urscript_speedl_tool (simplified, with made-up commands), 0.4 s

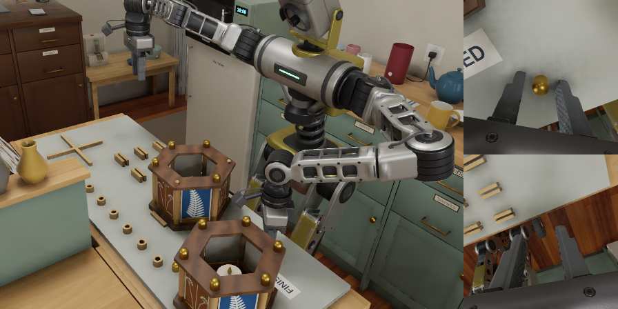R -236 503 1245, 0 100 0, -52 0 86, 34. L 145 705 776, 0 100 0, -2 0 100, 34. Base. Camera 735, 4 52 85, 100 -8 0

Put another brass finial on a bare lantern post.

right: speedl(in_tool([0.000, 0.000, 0.000, 0.00, 0.00, 0.00]), a=5)
right: rq_move(177)
left: speedl(in_tool([0.000, 0.000, -0.001, 0.00, 0.00, 0.00]), a=5)
left: rq_move(235)
set_base([0.000, 0.000, 0.000])
